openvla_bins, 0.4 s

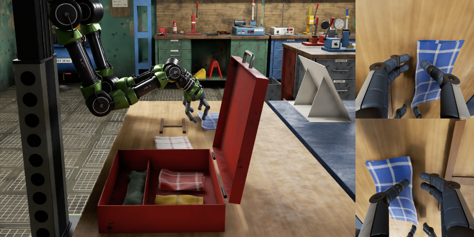R 96 -2 1886, 21 94 27, -98 22 1, 23, tips 0 -20 145, 12 19 146, -12 19 146. L 87 -52 2065, 21 94 27, 98 -22 -2, 22, tips 0 20 146, 12 -19 147, -12 -19 146. Base. Camera 545, 0 -96 -27

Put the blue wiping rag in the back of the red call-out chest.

133 126 143 128 119 161 46 128 128 128 128 128 128 128 128 128 134 133 115 127 118 162 45 128 128 128 128 128 128 128 128 128 128 128 128
